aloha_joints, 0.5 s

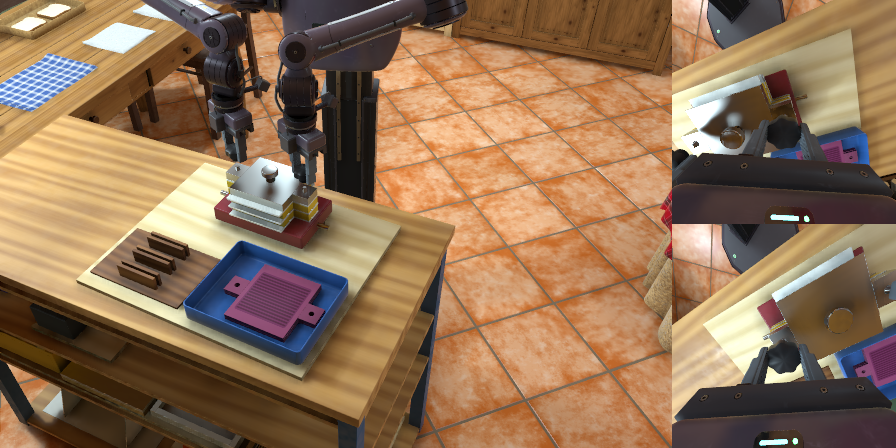R joints 123 53 -122 126 -75 13 -156, 389 -216 179, 0 0 -100, 70 71 0, 42. L joints 112 2 -111 89 -71 22 133, 454 -49 179, 0 0 -100, 70 72 0, 42. Torso joints 784. Base. Camera 1584 166 1052, -74 -10 -67, -11 99 -2
[1.950, 0.034, -1.930, 1.553, -1.231, 0.380, 2.316, 0.38, 2.146, 0.924, -2.128, 2.202, -1.306, 0.221, -2.724, 0.38, 0.784, 0.000, 0.000, 0.000]

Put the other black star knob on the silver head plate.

[1.928, 0.032, -1.941, 1.550, -1.218, 0.359, 2.316, 0.28, 2.115, 0.920, -2.140, 2.195, -1.285, 0.188, -2.728, 0.29, 0.784, 0.000, 0.000, 0.000]
